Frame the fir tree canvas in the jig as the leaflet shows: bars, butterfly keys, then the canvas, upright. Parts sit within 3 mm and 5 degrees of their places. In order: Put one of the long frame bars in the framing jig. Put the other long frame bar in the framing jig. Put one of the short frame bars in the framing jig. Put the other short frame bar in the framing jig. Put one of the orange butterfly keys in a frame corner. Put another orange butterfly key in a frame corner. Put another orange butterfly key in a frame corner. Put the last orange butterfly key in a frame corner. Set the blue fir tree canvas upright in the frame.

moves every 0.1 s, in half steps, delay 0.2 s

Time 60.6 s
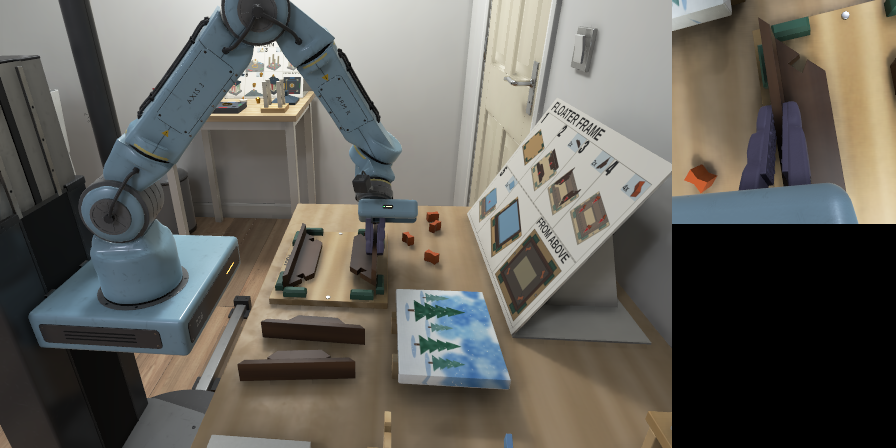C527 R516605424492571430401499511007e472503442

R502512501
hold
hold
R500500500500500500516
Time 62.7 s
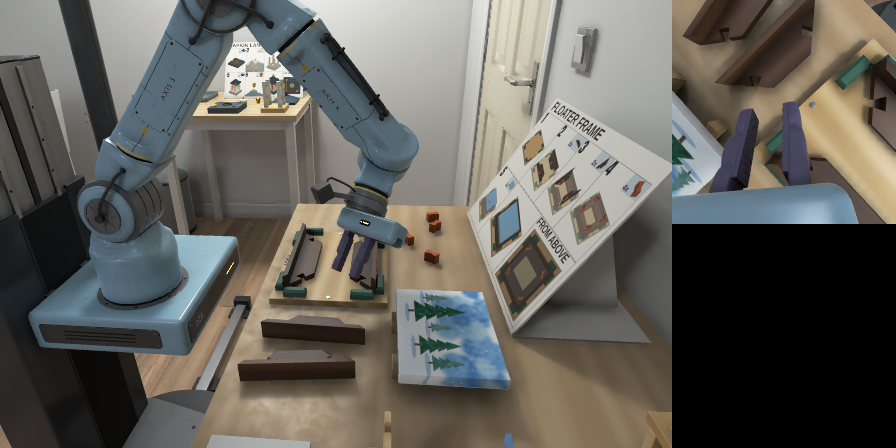C527 R500597398457578455427499569023e464498425

R459508422505558491500
R458510419503558490500
R462512425501554490500
R468518439501544493500
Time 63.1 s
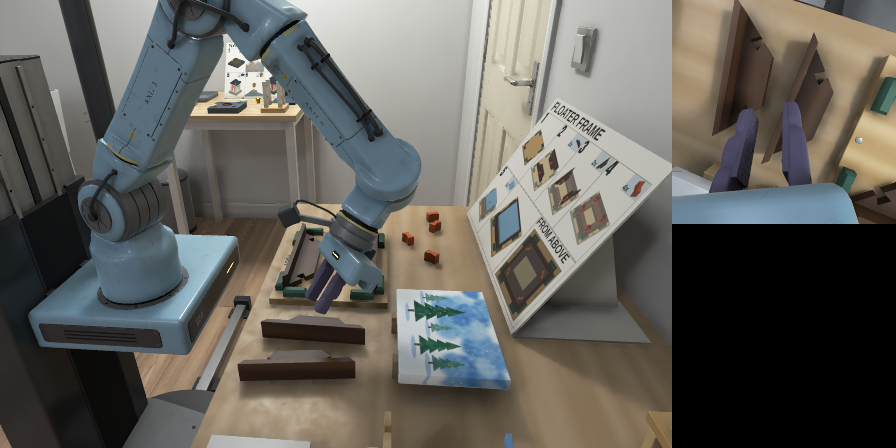C527 R490598381446582481465499594023e462499412

R477520456500532494500
R490514478500516497500
R497504492
hold
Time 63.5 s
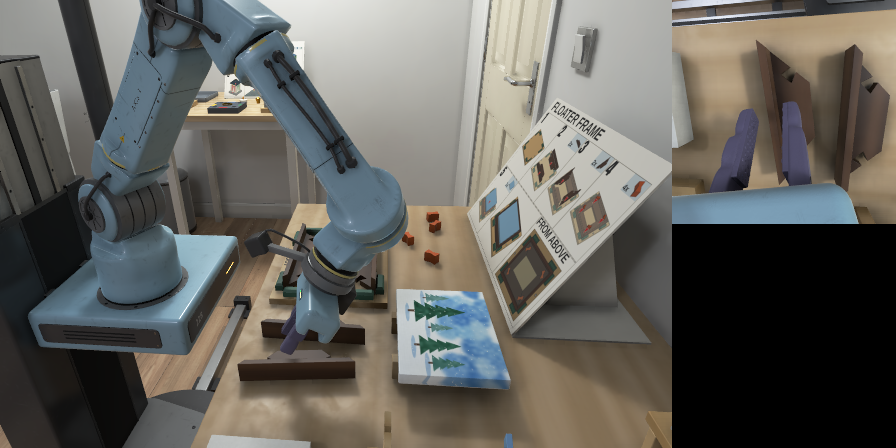C527 R483602367448585499498499600023e460502402

hold
R498516499500500497500
R497532497
R500536494501500498500
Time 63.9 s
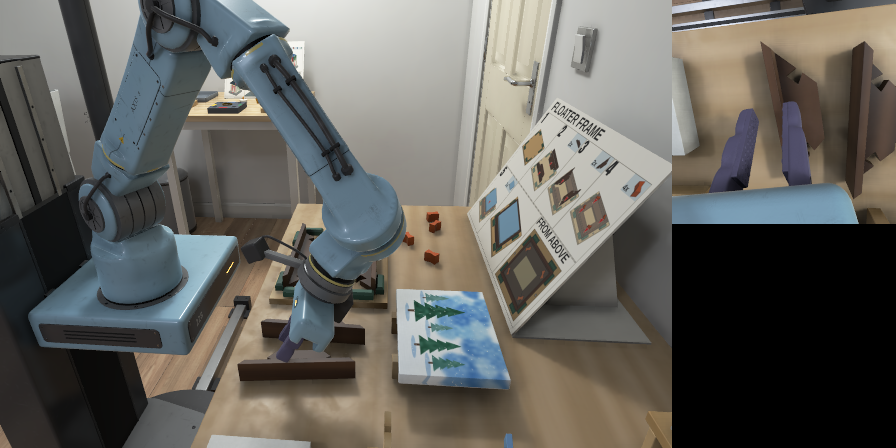C527 R483603366448586500500499600023e460502401

R501532493
R500522494
R498512499500500500477
R500504500
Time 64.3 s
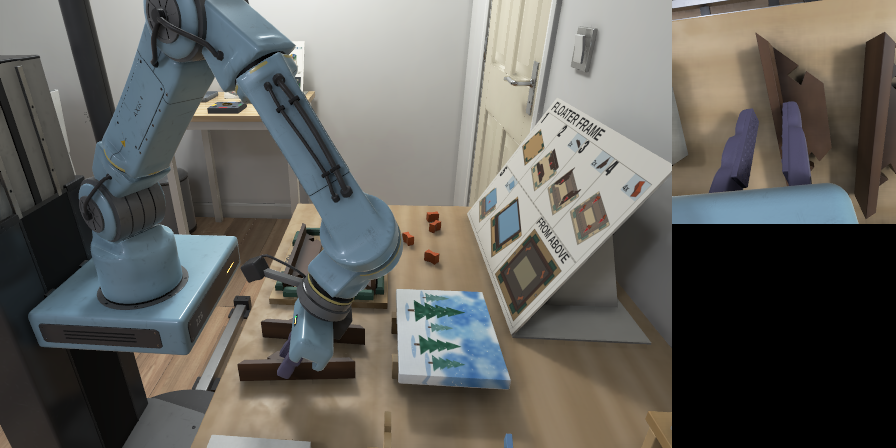C527 R483609365450586501500499600023e462505398

hold
hold
hold
hold
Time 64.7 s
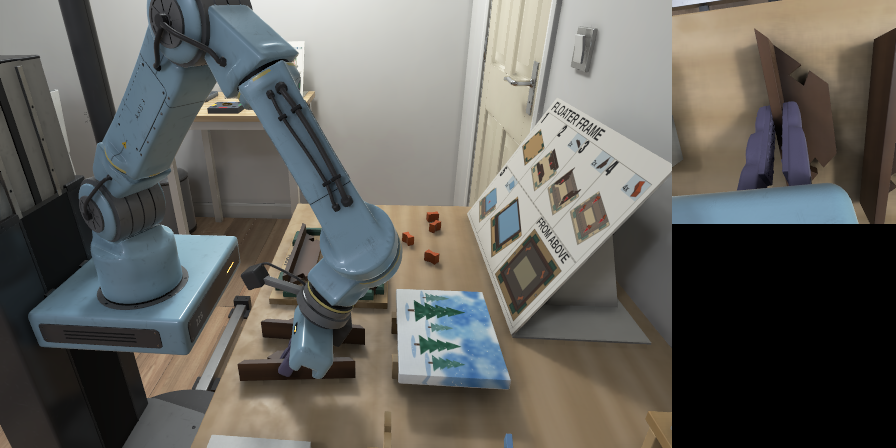C527 R482611365449586501500499600007e463506398

R500494500
R502472504500494500500
R502450513500486500500
R508440536500464500500
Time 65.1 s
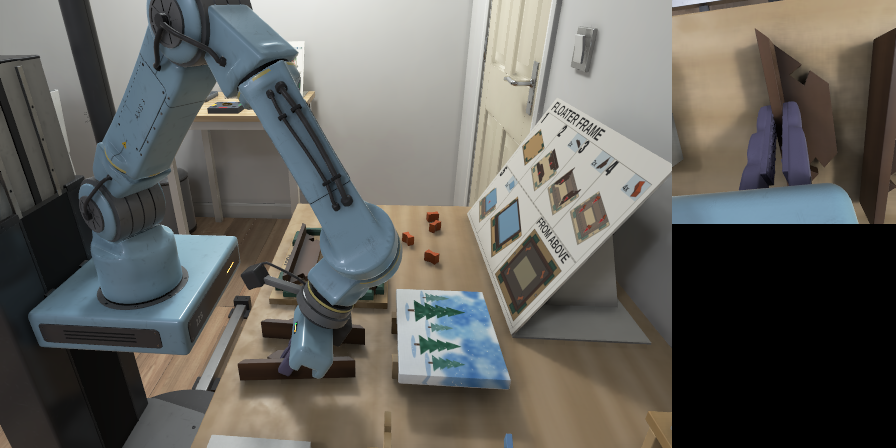C527 R482611365449586501500499600006e463506398

R513444559500440500500
R517456572500426500500
R518472571500426500500
R521482574500424500500
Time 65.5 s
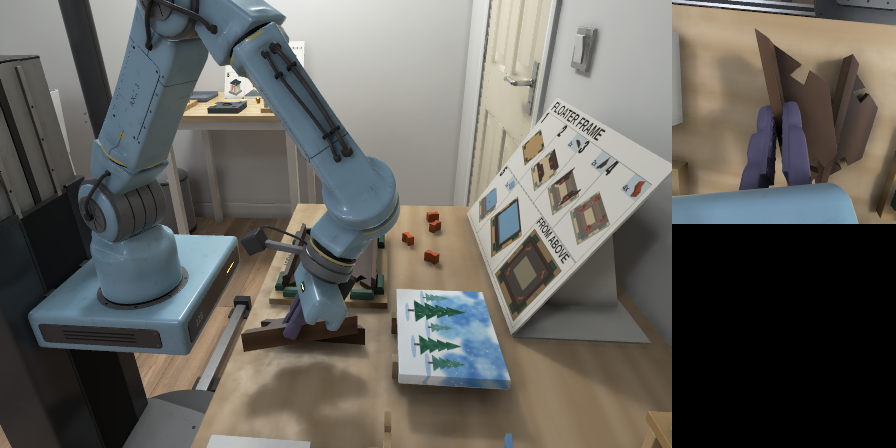C527 R484599372452587487473499596006e457497407

R520486575500426500500
R520490572500426500500
R521494574501426498500
R523496578501424498500
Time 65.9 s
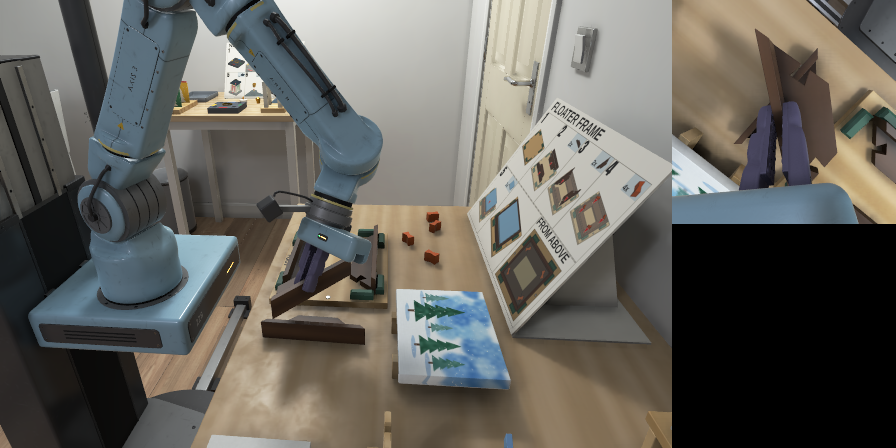C527 R489594388466587463426499567006e450490420

R522498579500424500500
R522500579500424500500
R523502581500424500500
R523502581501424498500
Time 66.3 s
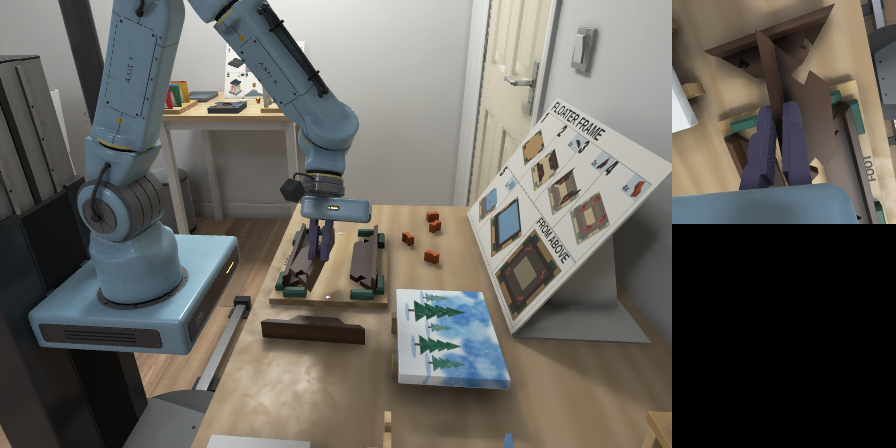C527 R493593404491587451401499517006e444486429

R523504583501424498500
R522504582501424498500
R523506583500424500500
R522508585500426500500
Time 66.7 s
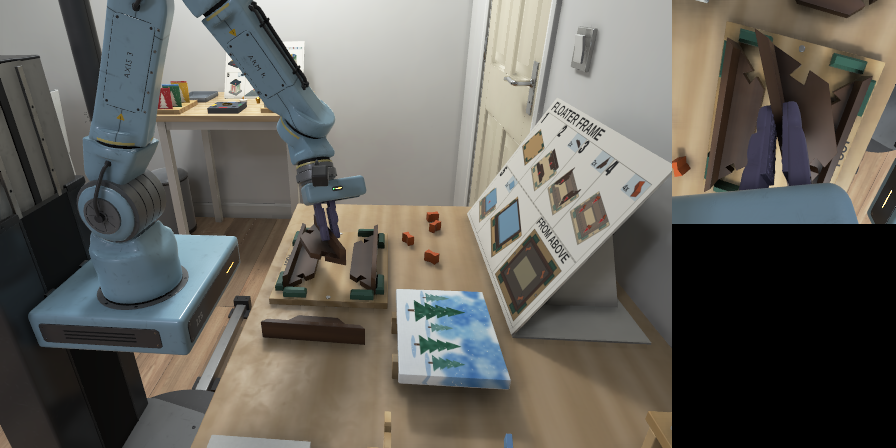C527 R498594422519587455408500460006e439484434

R522510585500426500500
R519512585501426498500e507502501
R518512584501426498500
R515514566500440500500
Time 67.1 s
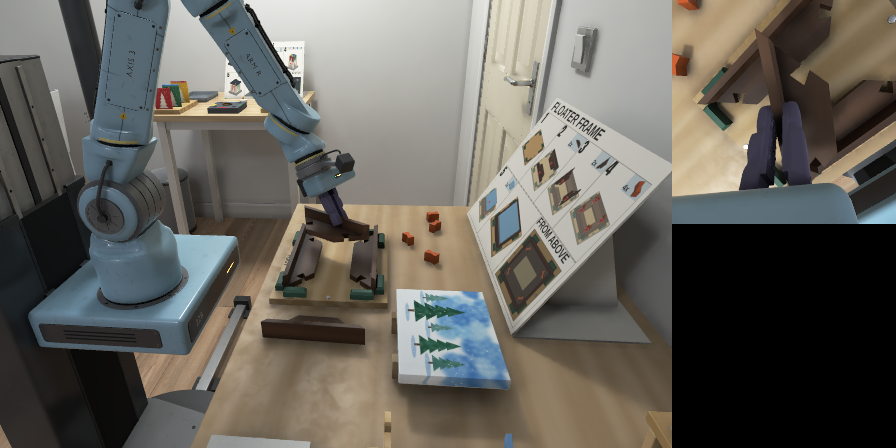C527 R503595441541587472444500417006e438483438

R509514550500456500500
R506508526500478500500
hold
hold
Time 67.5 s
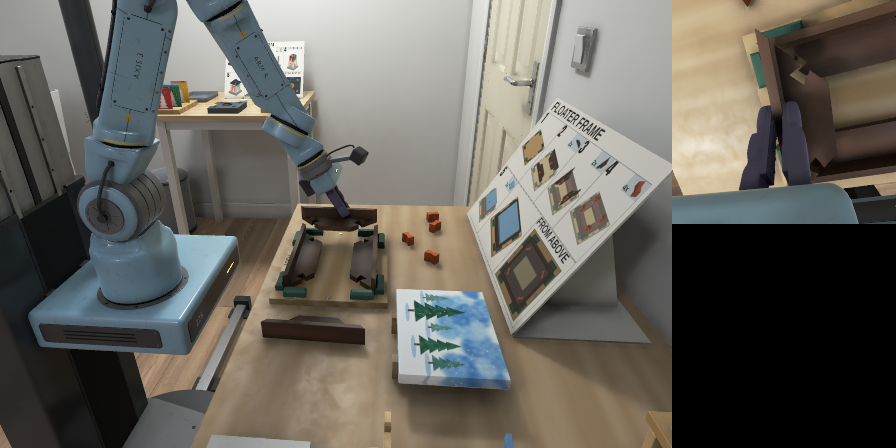C527 R506598455549587494486501401006e441485438

hold
hold
R501518498503500500500
R501534498
R503534497
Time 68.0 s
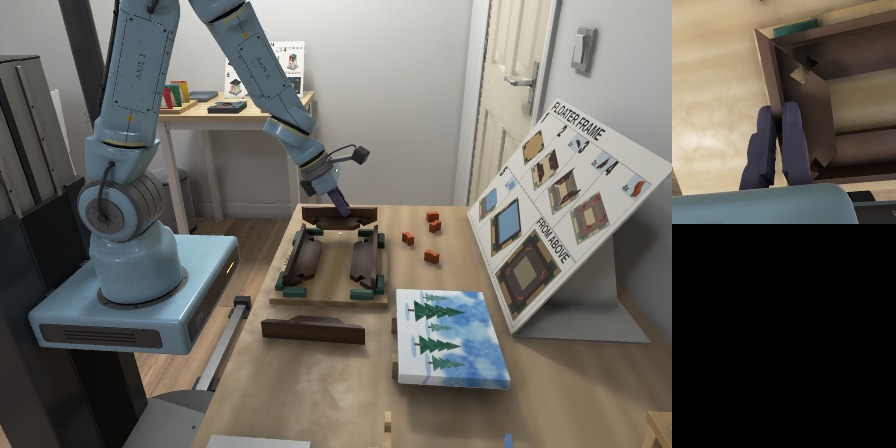C527 R506599457549587495489501401006e442485438

R500524497500502500500
R500518497
R498514499
R498512499
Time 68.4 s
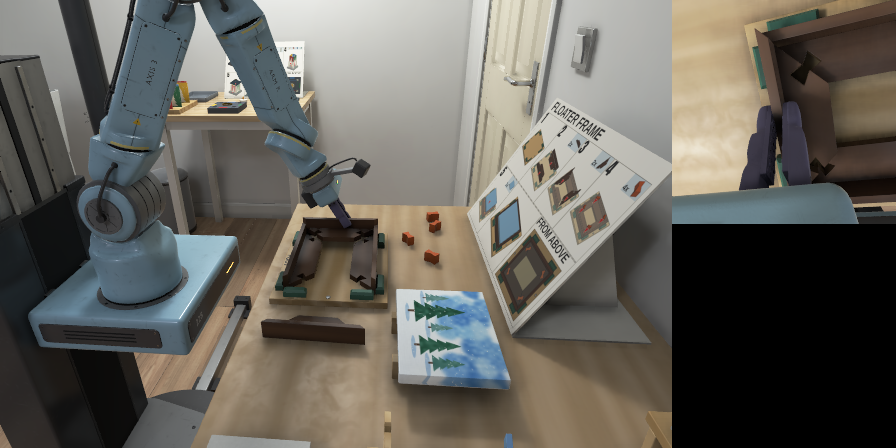C527 R506605456549587496489502401006e449488435

R500508500
hold
hold
R500502500500500500516
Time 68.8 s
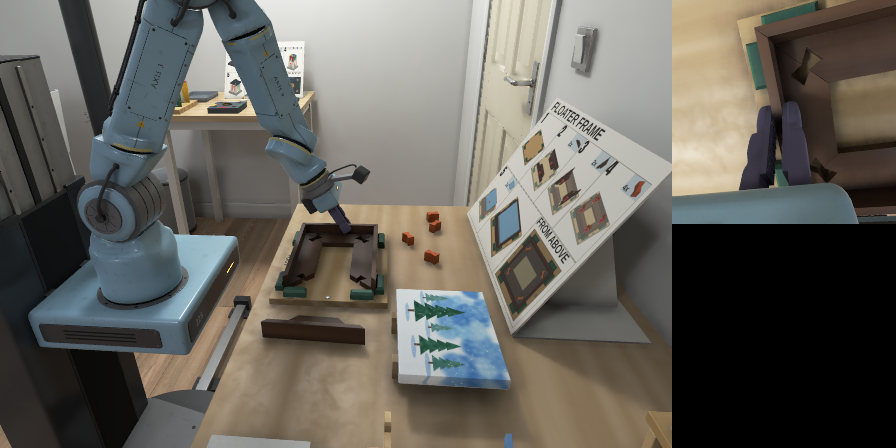C527 R506608456549587496489502401006e452490435

hold
hold
hold
R500498500
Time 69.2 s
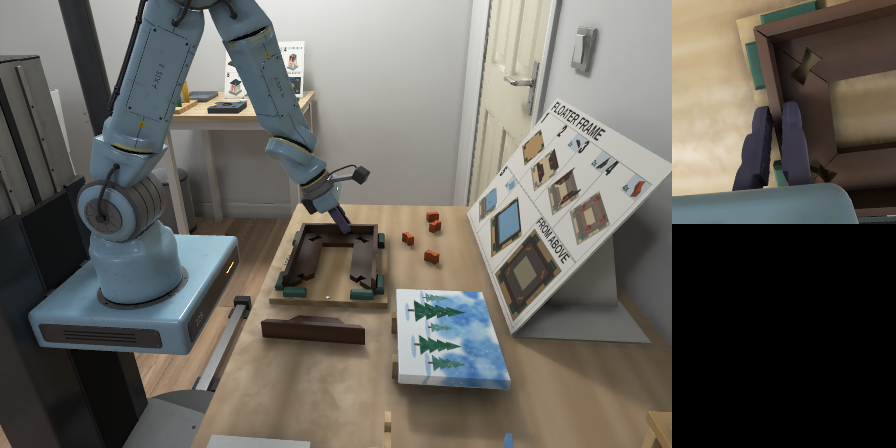C527 R506608456549587496489501401015e453490435

R500494497
R499488492
R499470492
R499454486
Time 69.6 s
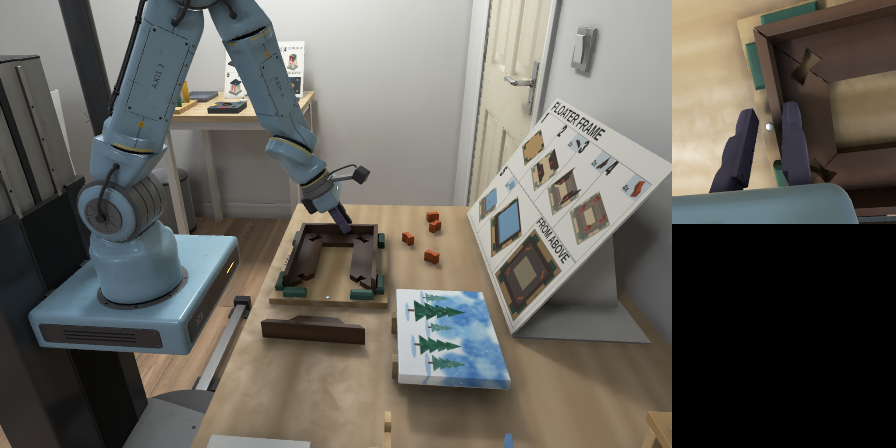C527 R506607456549587496489502401023e452489435

R495456454
R492472417
R492484396499502502500
R493492394
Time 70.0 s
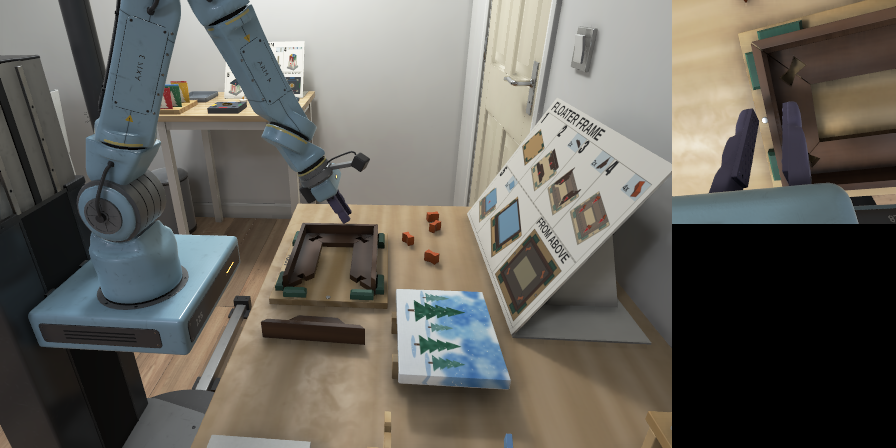C527 R506600451549587496489502401023e441485435

R491496400
R489500409
R488500416497502500500
R488502419
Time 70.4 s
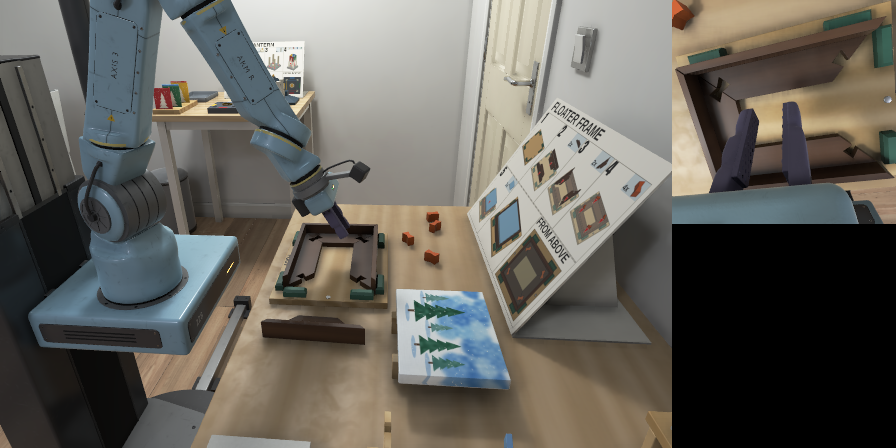C527 R504597428549587495488501401023e435483427

R488502421
R489504411
R487506402499502502500
R487510396
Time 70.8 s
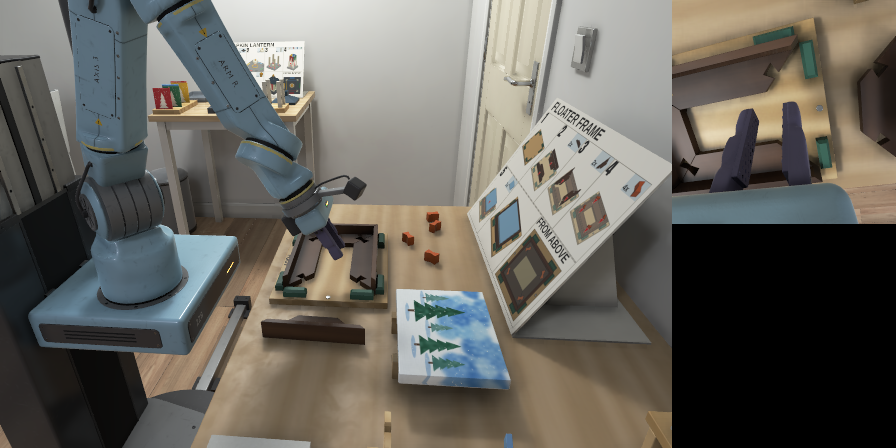C527 R501597410549587494487501401023e431484416

R487514396
R489518411
R492520435
R496516465
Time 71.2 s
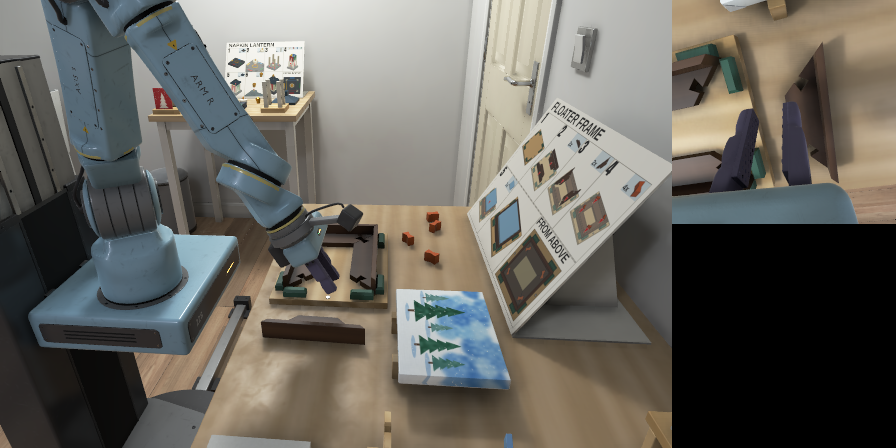C527 R499599389549587494486500401023e428487402

hold
hold
hold
hold
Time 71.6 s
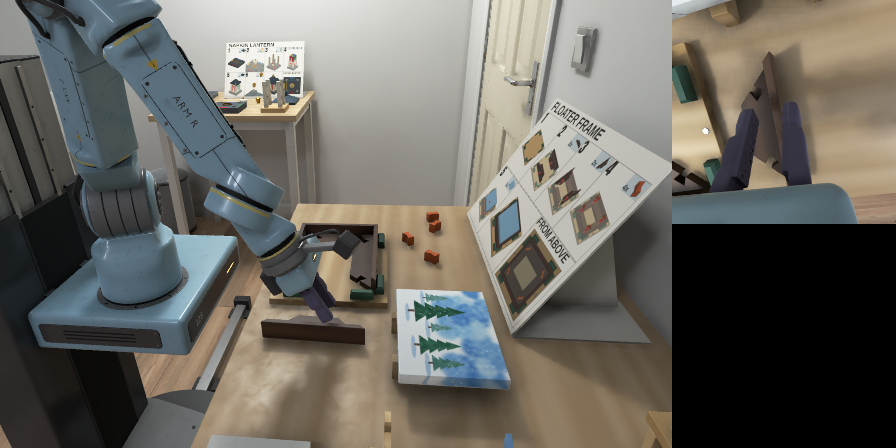C527 R497602379549587494486500401023e427490394

R499516502500502500500
R499530504
R500536506
R502530507e504526456
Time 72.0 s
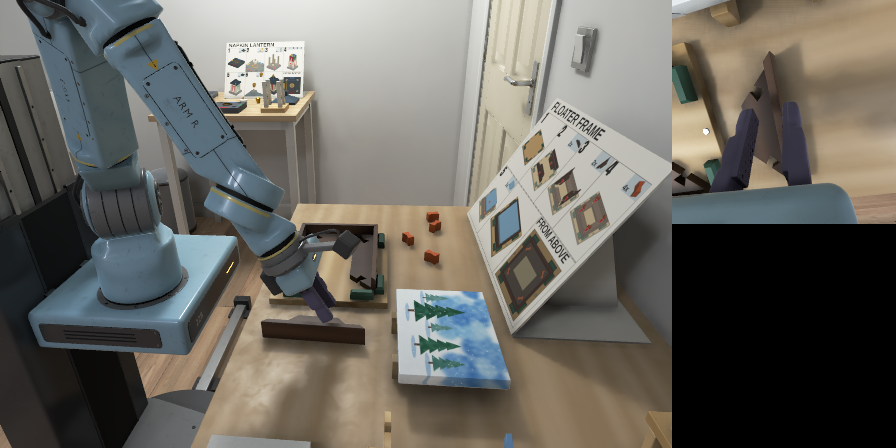C527 R497603380549587493486500401023e427491393

R500522506e499522462
R499512502e499512480
R499504502e500504494
R500502500e500502497
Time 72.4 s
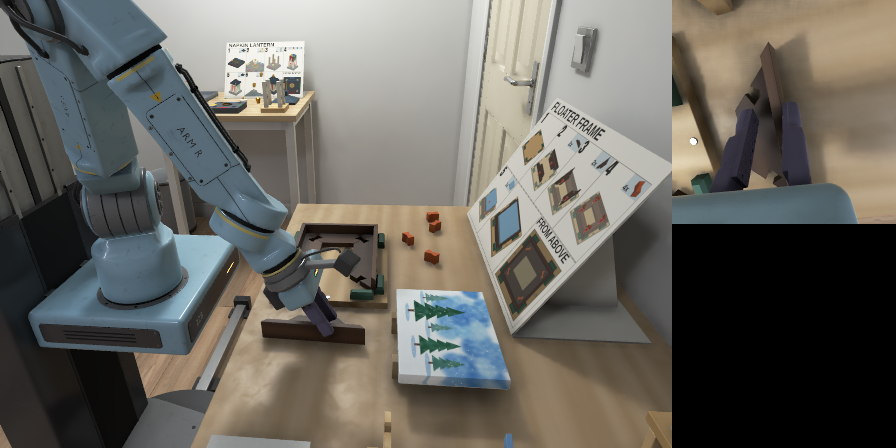C527 R497610381549587493485500401023e429496385

hold
R500500500501500498477
hold
hold
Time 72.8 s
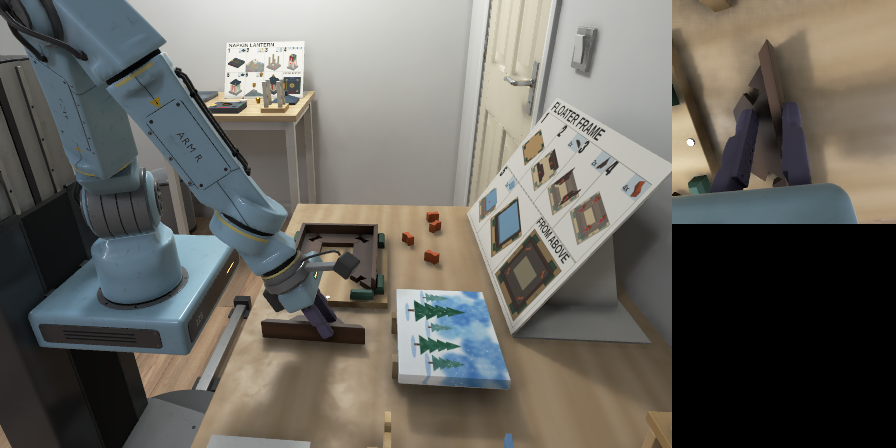C527 R497611381549587493485500401023e429497384

hold
hold
hold
R502496501
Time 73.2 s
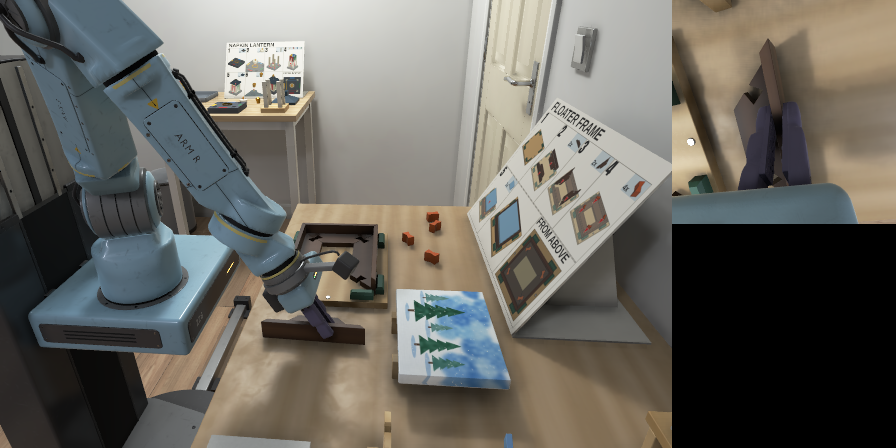C527 R497611381549587493485501401007e428497383

R502480507
R504462520
R511454546500498500500
R517458572500496500500
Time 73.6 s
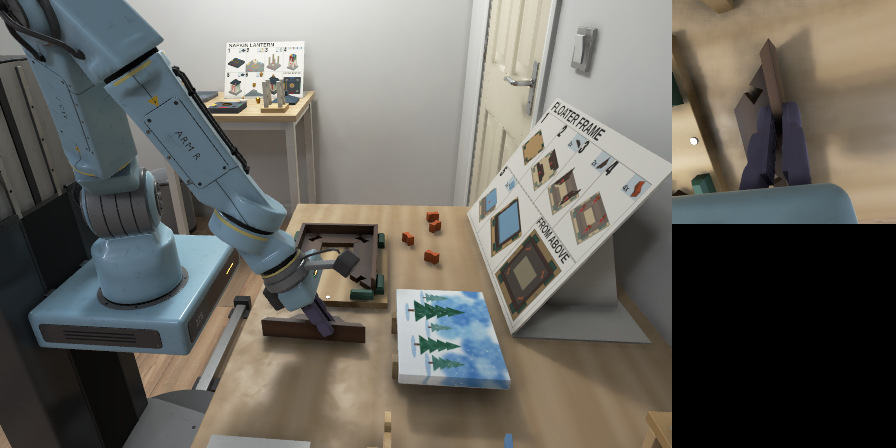C527 R498609382549587494486501401006e428495386

R521464586500496500500
R518474587500496500500
R515490568
R512500547500498500500
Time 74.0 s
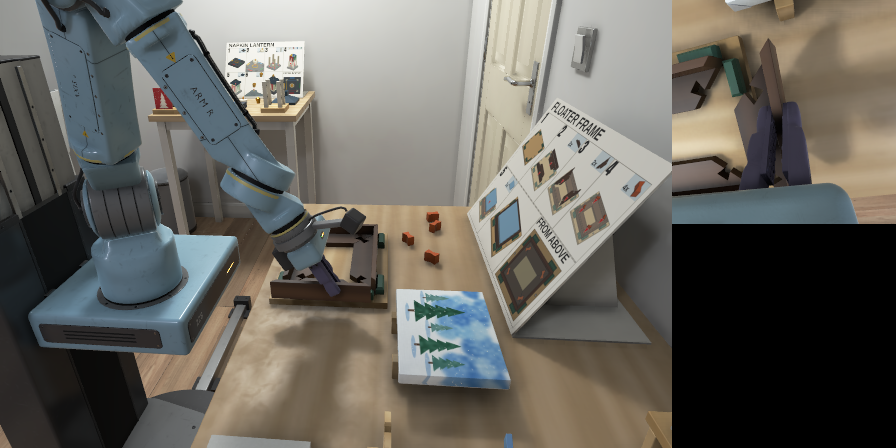C527 R501600395549587494488501401006e429488402

R506502524
R501500508
hold
hold
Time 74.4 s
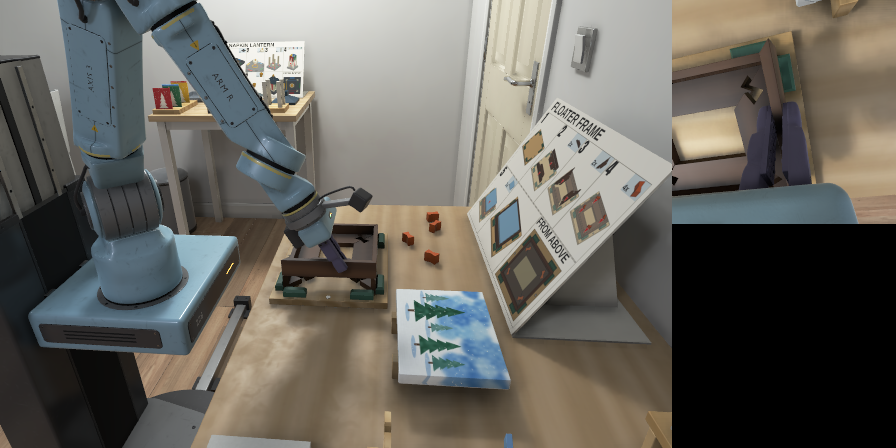C527 R503599406549587495489500401006e432486409

R500518500
R500534503497500500500
R500534503
R500522506
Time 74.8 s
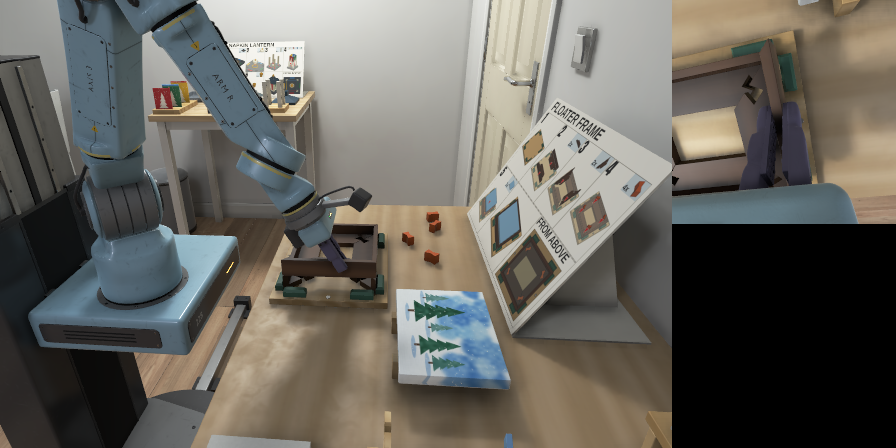C527 R503600407549587495489500401006e433487407

R500518503
R500516500
R498512499
R498508499
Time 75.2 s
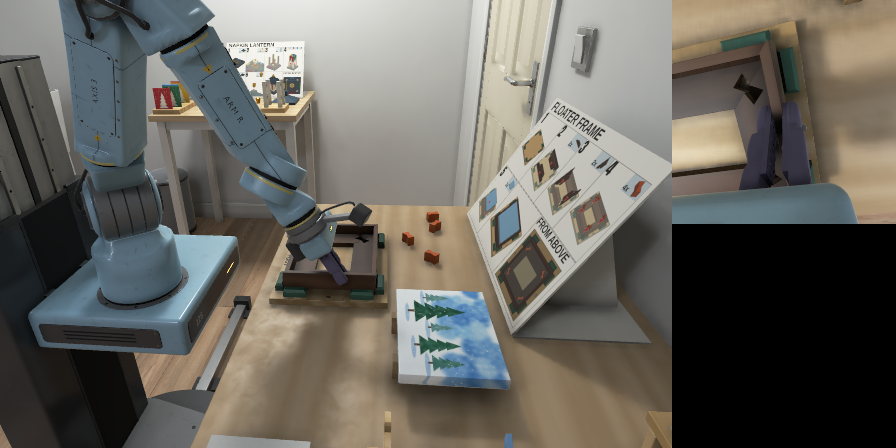C527 R503606407549587494489499401006e437491399

hold
hold
R500502500499500502516
hold
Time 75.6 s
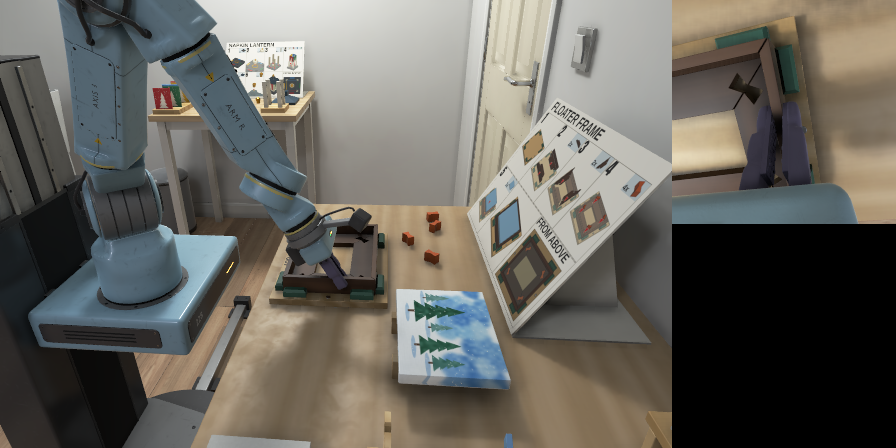C527 R503607407549587494489500401006e438493397

hold
hold
hold
hold
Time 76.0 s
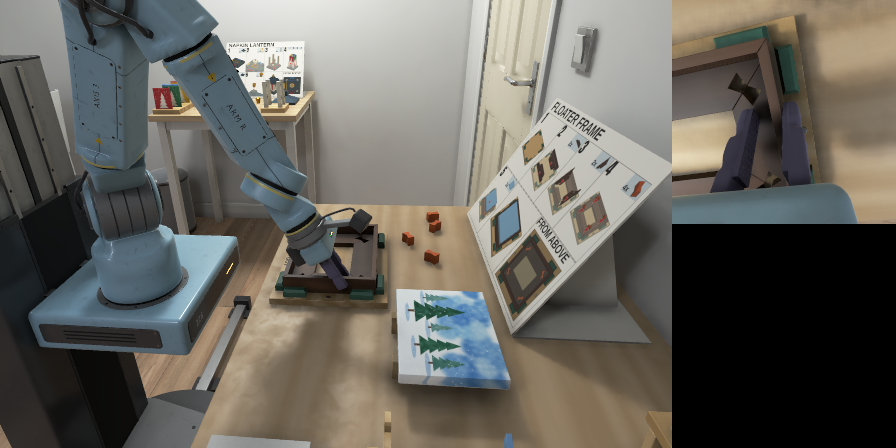C527 R503608407549587494489500401023e438492398

R500498497
R500494494
R500478494
R503458500501498498500
R519454524500492497511
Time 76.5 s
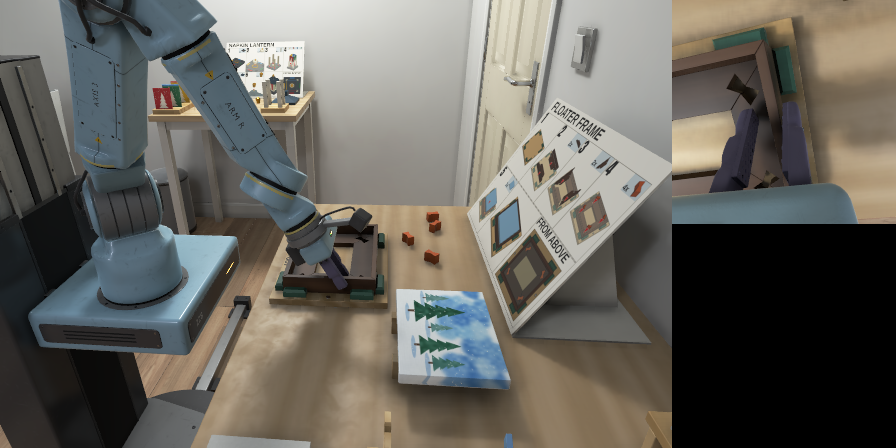C527 R503607406549587494489499401023e438492398

R548466557501482496500
R569482586501474496500
R572494591500472494500
R571502593501472493500
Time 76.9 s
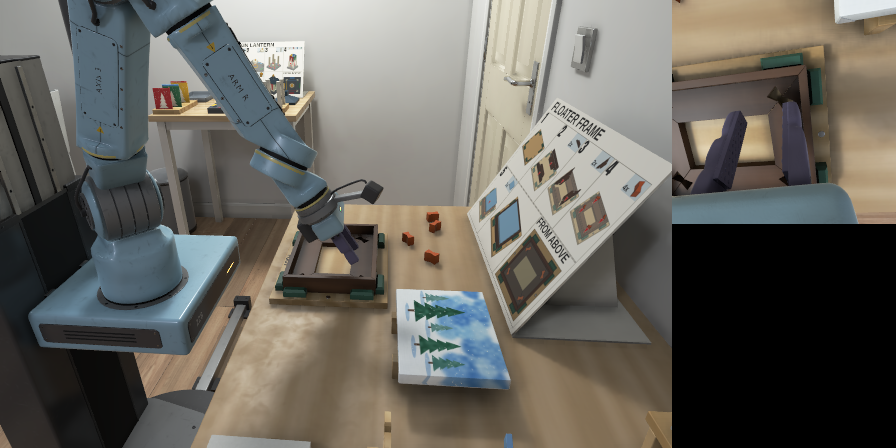C527 R510599415551586499498500400034e436487409

R572506591502472494500
R574510592502472494500
R571516593502472494500
R563522580502474494500
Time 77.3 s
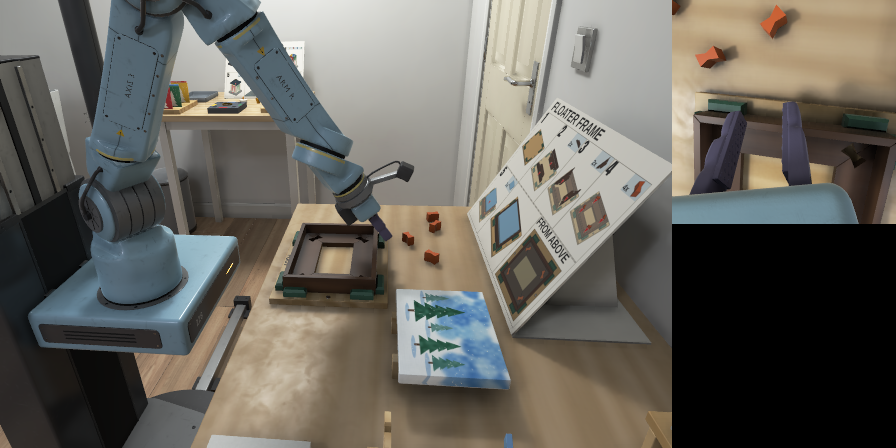C527 R526599434554584511519500402034e448491413

R544526559502480494500
R527522536503488497500
R512512513
hold
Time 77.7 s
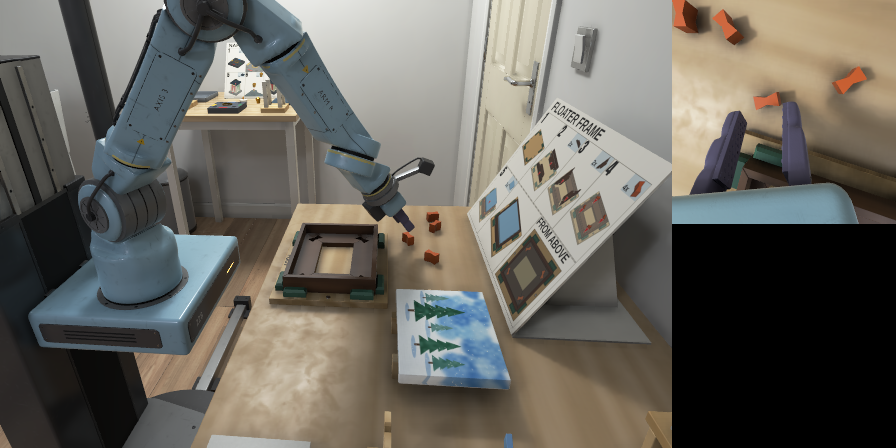C527 R537605450554581521535501406034e462499414

hold
hold
hold
R500512500
R500526500
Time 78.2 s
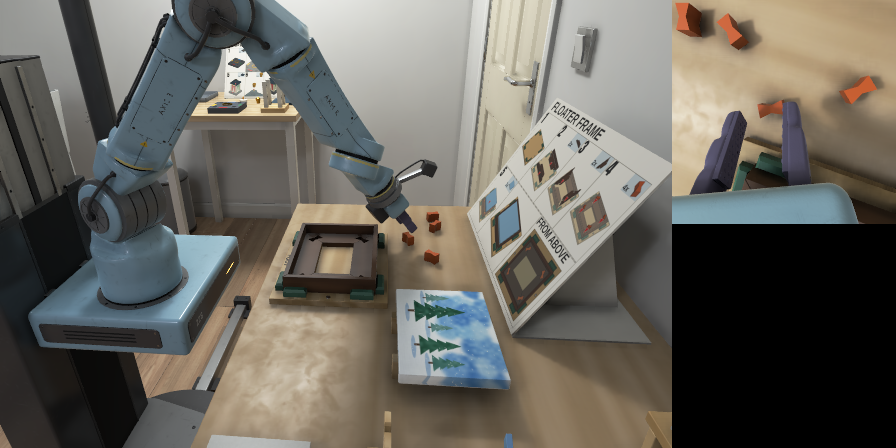C527 R538605451554581522536501407034e464500414

R499528502
R496522505
R497514503
R500508500498500499466
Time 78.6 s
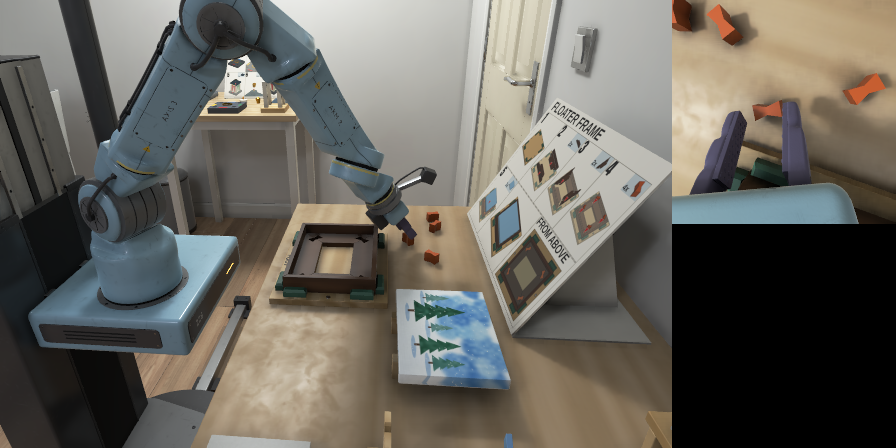C527 R538609451554581522536501407034e467504410

R500504500
hold
hold
hold
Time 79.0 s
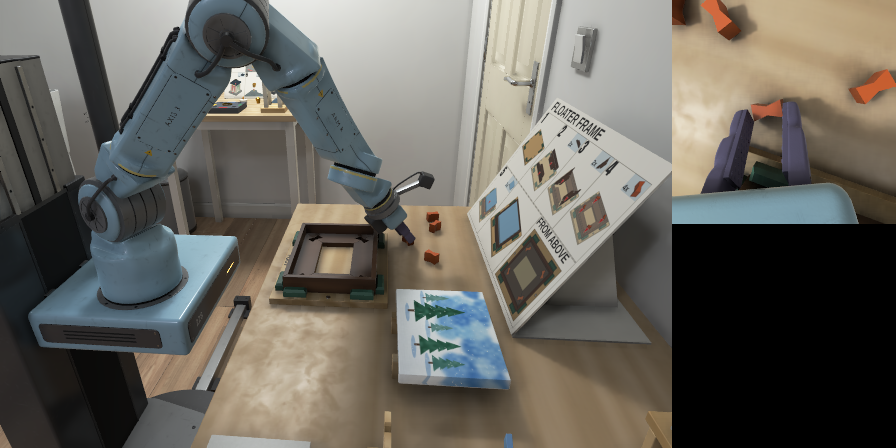C527 R538611451554581521536500407024e469506408

hold
R500498500
R495480493500506500500
R487458484500516500500
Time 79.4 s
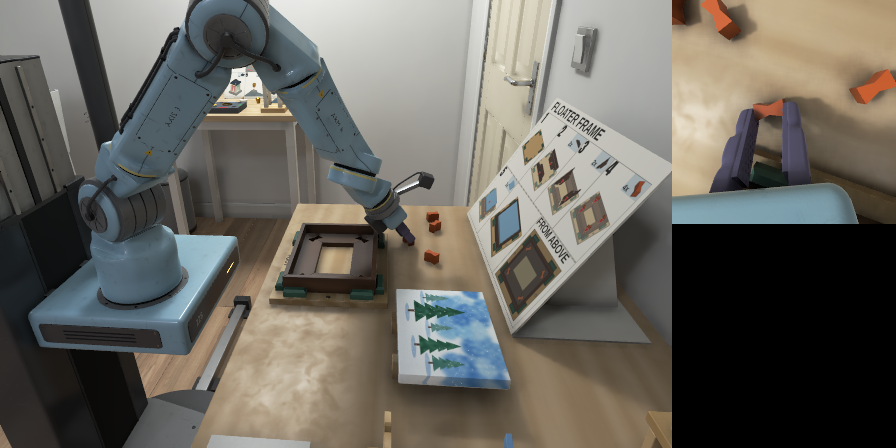C527 R538611451554581521536500407022e469506408

R472444462500534500500
R457442442500552500500
R448444429500564500500
R446452427500568500500
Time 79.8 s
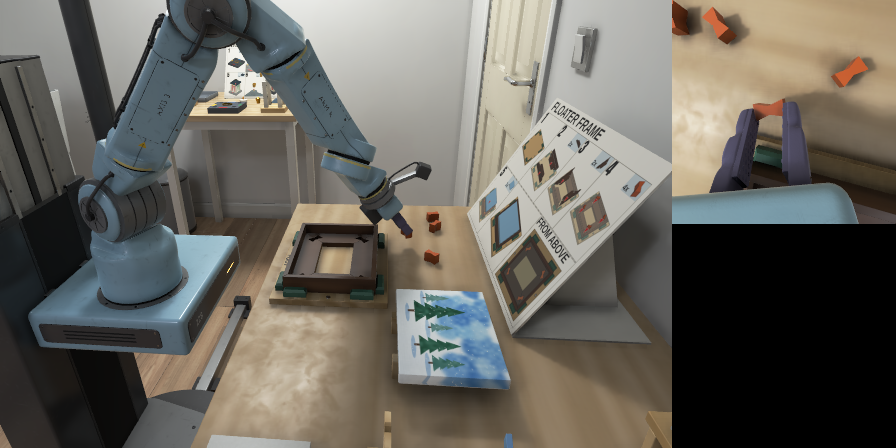C527 R535604447557581514524501403022e461499413

R443460425500570500500
R440470422500570500500
R439486424500572500500
R439502427499570502500
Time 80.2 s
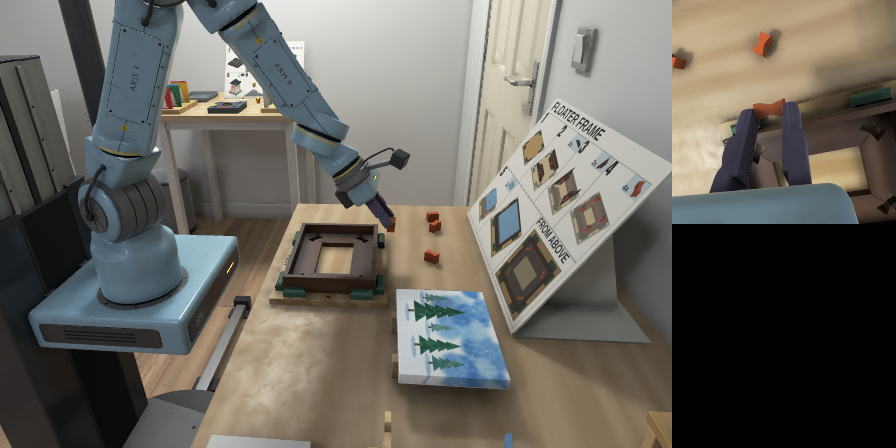C527 R523593432557581486475501403022e445488422

R445532435499562502500
R455556448499548502500
R475562468500530500500
R490552487500514500500
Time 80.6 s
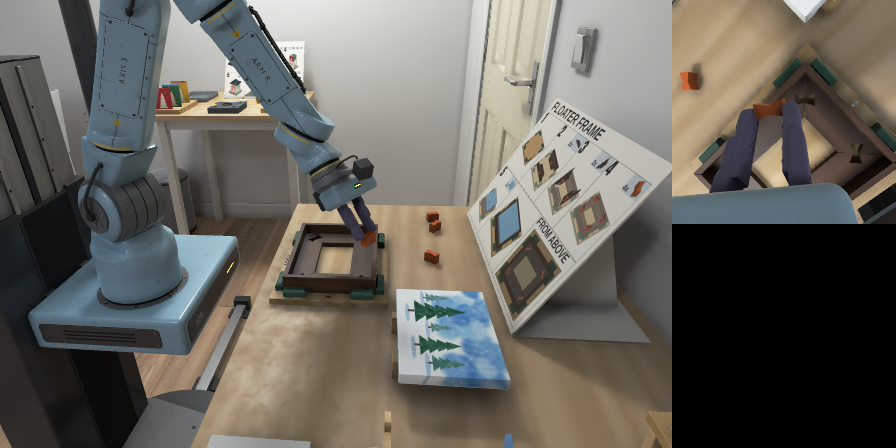C527 R510594416542582461432500427022e441486425

R497530497
hold
hold
hold
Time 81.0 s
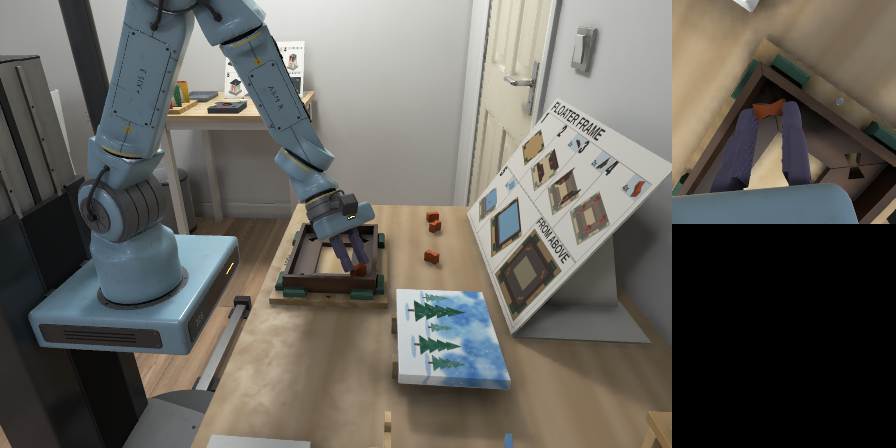C527 R507604412536582455422500438022e451491421

R500504503
R499508504
R500510503497500500500
R502508501
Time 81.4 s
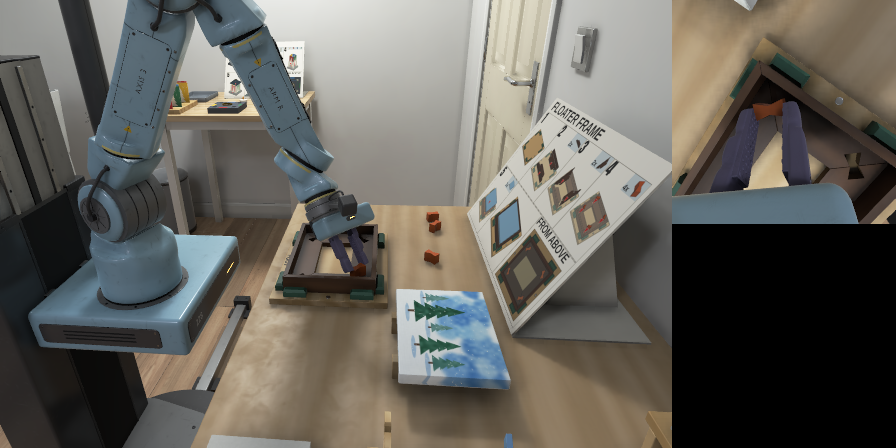C527 R507605412536582455422500437022e451491421

R502510501500500500500
R500512500
R498512499
R498510499
